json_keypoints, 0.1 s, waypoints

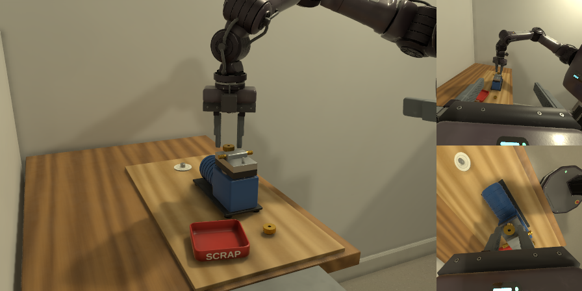R 569 -280 150, 0 0 -100, -87 49 0, 36. L 513 173 334, -3 -99 -10, -100 2 7, 110. Base. Camera 963 470 434, -42 -85 -33, -90 44 1
{"right": {"points": [569.2, -279.8, 270.4, 593.4, -293.6, 150.4, 544.9, -266.5, 150.4]}, "left": {"points": [516.8, 292.2, 346.2, 448.2, 174.4, 338.6, 577.8, 171.3, 329.0]}, "base": [0.0, 0.0, 0.000]}

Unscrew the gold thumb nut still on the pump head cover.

{"right": {"points": [569.4, -280.3, 265.9, 584.0, -287.9, 145.9, 554.5, -272.1, 146.0]}, "left": {"points": [516.4, 292.2, 346.3, 447.8, 174.5, 338.6, 577.4, 171.4, 329.2]}, "base": [0.2, -0.1, 0.000]}
